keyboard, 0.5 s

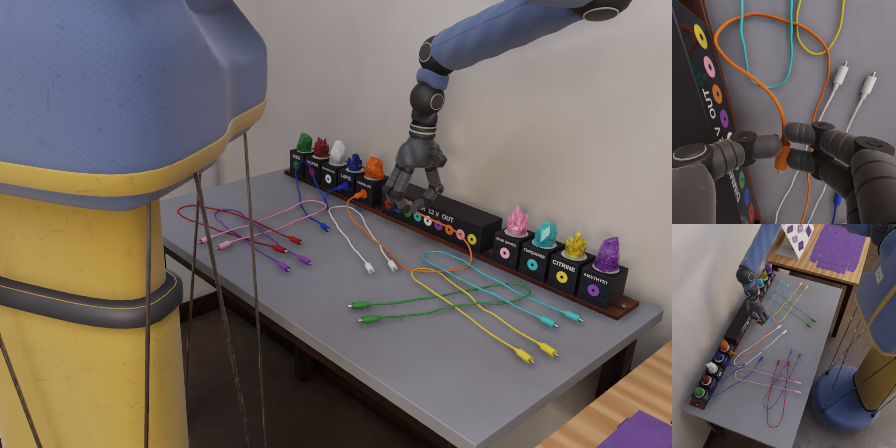R 192 627 1497, -7 100 -5, -87 -9 -48, 2, tips 0 -14 158, 15 9 160, -15 13 160. Base. Camera 723, 1 41 91, 100 -2 0

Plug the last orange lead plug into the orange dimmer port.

> d28 r2 s29 k1 e42 j4 x2
